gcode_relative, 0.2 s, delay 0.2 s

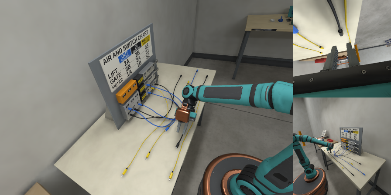R 470 -65 74, 12 75 -65, -99 16 0, 22. Camera 409 413 756, 34 -68 -65, -93 -34 -13

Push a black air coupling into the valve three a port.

G91 G1 X3.5 Y19.0 Z-15.9 A0.0 B0.0 C-0.5 S22.3
